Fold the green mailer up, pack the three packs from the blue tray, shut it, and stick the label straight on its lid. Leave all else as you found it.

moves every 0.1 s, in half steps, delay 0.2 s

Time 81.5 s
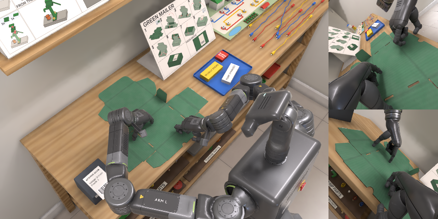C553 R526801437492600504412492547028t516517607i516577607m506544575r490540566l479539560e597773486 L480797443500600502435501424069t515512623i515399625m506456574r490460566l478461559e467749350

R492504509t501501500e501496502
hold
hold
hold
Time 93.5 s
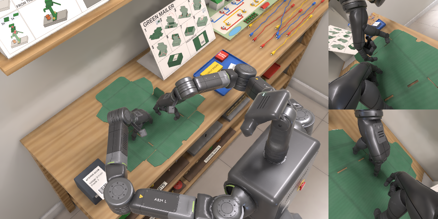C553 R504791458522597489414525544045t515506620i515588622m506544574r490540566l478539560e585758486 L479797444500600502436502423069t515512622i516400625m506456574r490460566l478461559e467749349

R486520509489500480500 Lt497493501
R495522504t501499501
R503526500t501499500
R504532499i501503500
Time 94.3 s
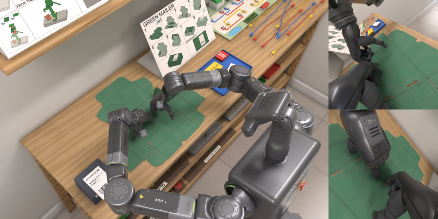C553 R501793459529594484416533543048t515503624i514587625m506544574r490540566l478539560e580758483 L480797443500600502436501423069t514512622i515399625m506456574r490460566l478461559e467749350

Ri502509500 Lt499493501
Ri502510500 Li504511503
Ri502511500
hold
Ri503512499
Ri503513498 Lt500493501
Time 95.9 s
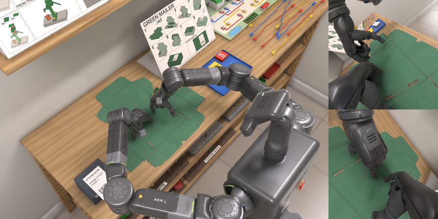C553 R502786459532593483417537543053t515503624i516598625m506544574r490540566l478539560e578754483 L479797443500600502436501423069t516512622i516399625m506456574r490460566l478461559e467749349

R574524445516498529500t501510485i501486483e567532528
R576526441517498530500t500503491i501493489e563528524
R575528440514498530500t500502496i501497494 Lt498493501
R570534443513498528500t500503499i500499500 Li502511502
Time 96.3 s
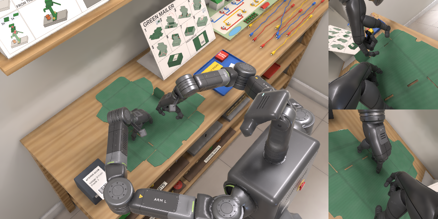C553 R513787451517598492412519544031t516515609i516579611m506544574r490540566l478539560e590759488 L479797443500600502436501423069t516512622i516399625m506456574r490460566l478461559e467748349

R560544454514498530500t500501499i500501499
R547548462513498526500t500503499i500497499 Li502511502
R526534479507498515500t500500499i500501499
Ri500499500
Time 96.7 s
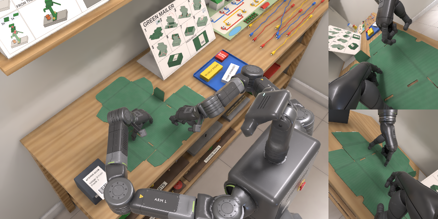C553 R525795441496600502410496544029t516517607i516578608m506544574r490540566l478539560e598767489 L479797443500600502436501423069t515512622i516399625m506456574r490460566l478461559e467748349

Rt500499500
hold
R498500501500500500500
hold
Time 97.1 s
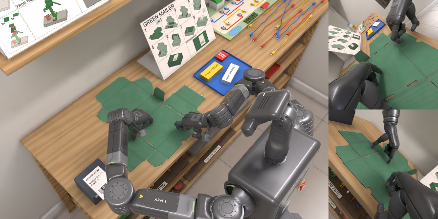C553 R527798439492600503410491543028t516517606i516577608m506544574r490540566l478539560e600768489 L479797443500600502436501423069t515512622i515399625m506456574r490460566l478461559e467748349

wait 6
R497512500
R497524500
R497524503 Li502511503
R495514504
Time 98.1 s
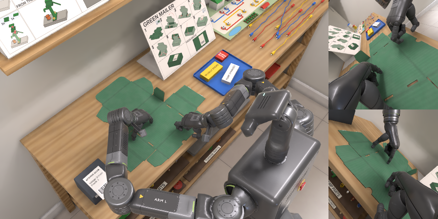C553 R527800439492600503410491543028t516517606i516576608m506544574r490540566l478539560e600770489 L479797443500600502436501423069t515512622i515399625m506456574r490460566l478461559e467748349

R492506506
R489506509 Li502511502
R489506512 Li502510502
R489506512
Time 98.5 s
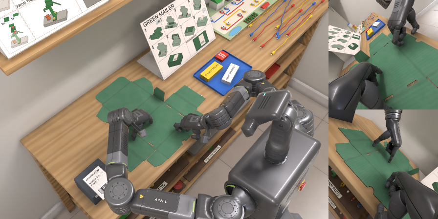C553 R526801440492600503410491543028t516517606i516576608m506544574r490540566l478539560e600770489 L480797443499600502436501423069t515512622i515400625m506456574r490460566l478461559e467748350

R492504509
Rt499500500 Lt500493501
R493504508 Li503511502
hold
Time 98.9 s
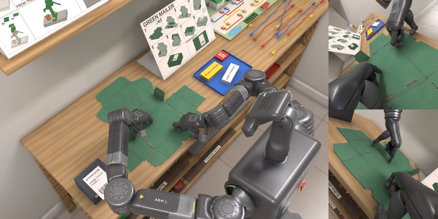C553 R525801441492600503410492543030t517515607i516576608m506544574r490540566l478539560e600770489 L480797443499600502436501423069t514512622i515399625m506456574r490460566l478461559e467749350

Rt498502500
hold
Rt498503499 Lt501493502
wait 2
R492504509 Li503511503
R492502509t497504499
R492498509 Lt501493501
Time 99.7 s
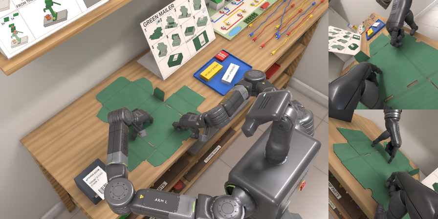C553 R525801441492600503410492543029t517516607i516576608m506544574r490540566l478539560e600770489 L480797443500600503436502423069t514512622i515400625m506456574r490460566l478461559e467749349

R490492510e497488505 Li504510502
R489484509
R488476510 Lt501493501
R486470511t498505497
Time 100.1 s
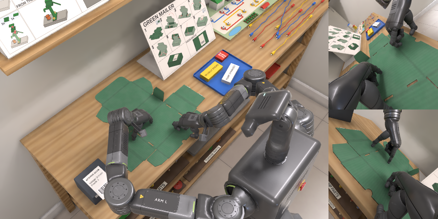C553 R525799441493600503410492543030t516515608i516576608m506544574r490540566l478539560e600769489 L479797443499600502436501423069t515512622i515400625m506456574r490460566l478461559e467749349

R483466514
R479466515t499506496
R480470514t500502498
R483474514t502498501
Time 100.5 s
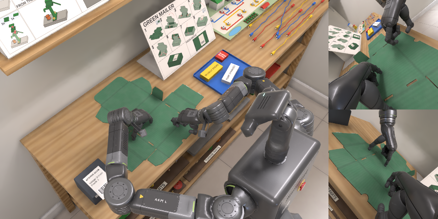C553 R522793443492600504410491543024t514521605i516576608m506544574r490540566l478539560e598765490 L479797444500600502436501423069t516511622i515400625m506456574r490460566l478461559e467749349

R484476515t502496502
R481478518t501497501
R478480518
R477486519
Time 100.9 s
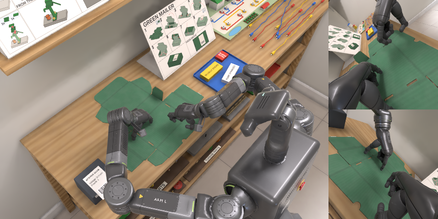C553 R518789447492600503410491543028t516517607i516576608m506544574r490540566l478539560e597763490 L479797444500600502436501423069t516512622i515400625m506456574r490460566l478461559e467749350

R476490522
R475494523
R474500521499500498500t499497502i499503501
R477506519495500491500e489490499
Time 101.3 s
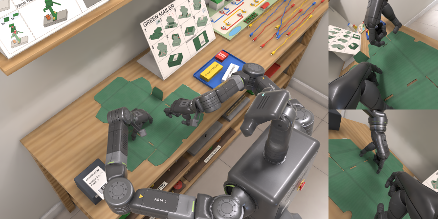C553 R514787450492600503410491543028t516517606i516576608m506544574r490540566l478539560e596761491 L479797444500600502436501423069t516512622i515400625m506456574r490460566l478461559e467749350

R475508517493500485500t499496503i499504503e482486497
R472508520491500479500t499497504i499504505
R471508521490500478500t500496505i500504506
R470506524490500478500t500496507i500504507
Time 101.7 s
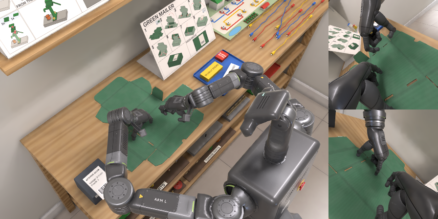C553 R509789454503600498410504544035t515512611i515582612m506544574r490540566l478539560e593759490 L479797444500600502436501423069t516512622i515400625m506456574r490460566l478461559e467749350

R472506520488500479500
R472506520489500480500t500495508i500504507
R474508519490500478500t500498504i500503504
R475512517487500472500t500495506i500502506
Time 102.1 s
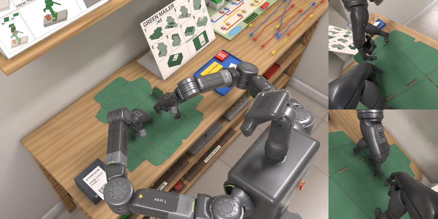C553 R505790457516598491411518543042t515508618i515587619m506544574r490540566l478539560e587757487 L479797444500600502436501423069t516512622i515400625m506456574r490460566l478461559e467749350

R479518515486500470500i500503504
R486520509491500482500t499497503
R495522504497500493500t501499501
R503526500 Lt499494501
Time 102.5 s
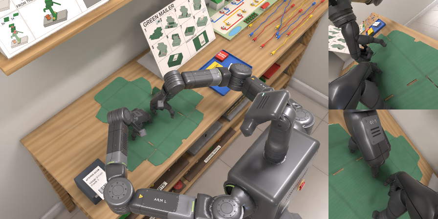C553 R501792460532593484416536540048t515503624i515589626m506544574r490540566l478539560e579756483 L479797444500600502436501423069t516511622i515400625m506456574r490460566l478461559e467749350

R504530499t501499500i501504500
Ri501506500
R507530499i501508499
Ri501509499
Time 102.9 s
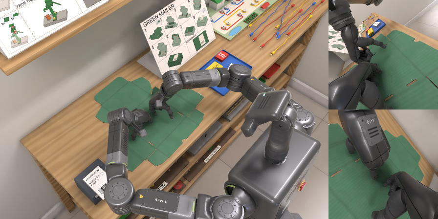C553 R500793460530594485415534541047t516502624i514585626m506544574r490540566l478539560e579756483 L479797443499600502436501423069t515512622i515400625m506456574r490460566l478461559e467749350

Ri501511499
Ri502512500
Ri502513500
Ri502514499
Ri502515499
Ri502515498 Lt501494502
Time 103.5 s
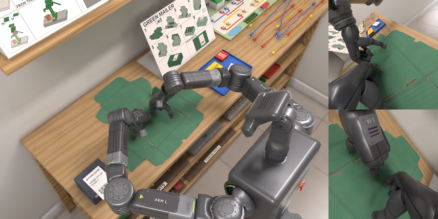C553 R501793460529594485415533541048t516502624i515586626m506544574r490540566l478539560e580757484 L479797443499600502437501423069t515512622i515400625m506456574r490460566l478461559e467749350

Ri502516498
Ri502517498
R504526499i502518498 Lt501493501
R504510499 Lt501494501
R503492497i502519497
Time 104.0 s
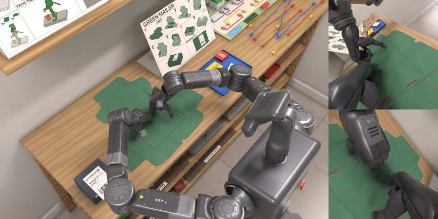C553 R501793460529594485415533541048t515502624i515587626m506544574r490540566l478539560e580757484 L480797444500600503436502423069t515512622i515401625m506456574r490460566l478461559e467749349

R500478500 Lt502494501i504510503
R498466501i501512497 Lt502494501
R500458500i499493501
R506462495501500502500t500501499i498489502e500476503 Li503510502
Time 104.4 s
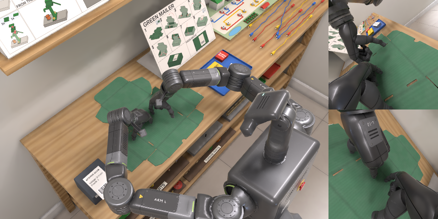C553 R501789460533593484416536541057t515502624i517606623m506544574r490540566l478539560e578754483 L479797444500600502436501423068t516511622i516400626m506456574r490460566l478461559e467749349

R529484479506500511500t500506494i498484498e527494517
R557508459510498522500t500511486i499484489 Li503509502
R577524445513498528500t501511484i501484484
R580524443515498531500t500504491i501490487
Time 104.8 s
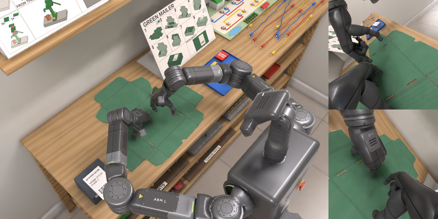C553 R508786455524596489413526541037t516512615i515583617m506544574r490540566l478539560e583753486 L479797444500600502436501423068t516511622i516400625m506456574r490460566l478461559e467748350

R577526443514498530500t500504495i501497494
R574530445514496530500t499502499i499500501 Li502510502
R565542450514496530500t500508497i500495499m500500498r500500498l501500498
R553550460513498528500t499499501i500499499m500499500r499500500l501500500
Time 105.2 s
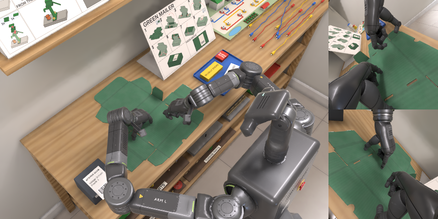C553 R520791446506600497409506542029t516516608i516578608m506544574r490540566l478539560e595761490 L479797444500600502436501423068t516511622i516400625m506456574r490460566l478461559e467749350

R531538475507498518500t500503499i501495497m500500499r500500499l500500499 Li502511502
Rt501498499i500502500m500500501r500500501l500500501
R500502500501500502500t501499499
hold
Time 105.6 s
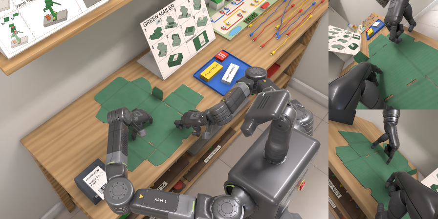C553 R527797441492600503409491541024t516519607i517574607m506544573r490540565l479539559e602767490 L479797443500600502436501423069t516512622i515400625m506456574r490460566l478461559e467749350

hold
Ri500501500
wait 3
R500500500
hold
hold
R500500500
hold
hold
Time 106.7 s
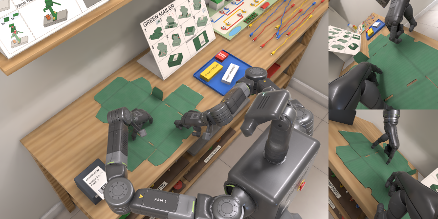C553 R527797441492600504409491541028t516517607i516577608m506544574r490540566l479539559e602767490 L479797444500600502436501423069t516512622i515400625m506456574r490460566l478461559e467749350

hold
R497512500e503500500
R497524500e504506499
R497524503 Lt501495501
R497514503
R492504506t499500500
